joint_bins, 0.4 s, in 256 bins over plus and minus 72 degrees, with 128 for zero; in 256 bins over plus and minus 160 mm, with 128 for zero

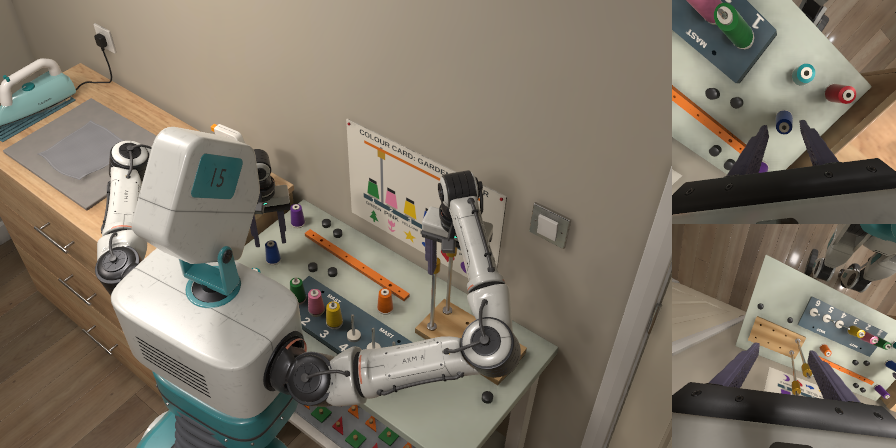R joints 125 58 -99 99 109 -103 34, 441 -310 327, 8 1 -100, -14 99 0, 90. L joints 100 44 -114 92 97 -73 87, 501 254 80, 0 0 -100, -67 74 0, 58. Torso joints 364. Base. Camera -547 -761 1554, 57 43 -70, 56 -83 -6

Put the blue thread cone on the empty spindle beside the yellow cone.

128 128 128 128 128 128 128 179 122 126 125 126 124 135 129 115 127 128 128 128
